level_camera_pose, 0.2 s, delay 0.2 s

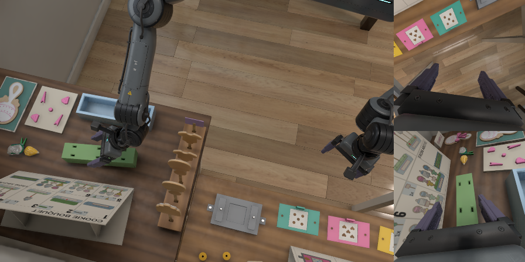R -335 1088 344, -75 66 -8, -2 10 99, 86. L 430 972 276, -10 99 0, -67 -7 74, 94. Base. Camera 1194, 1 93 36, 100 -1 0
R416772336425566492498510599086 L607743319490599500433493574094 B500500500

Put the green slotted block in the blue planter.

R416774338418557506507500600086 L608743319
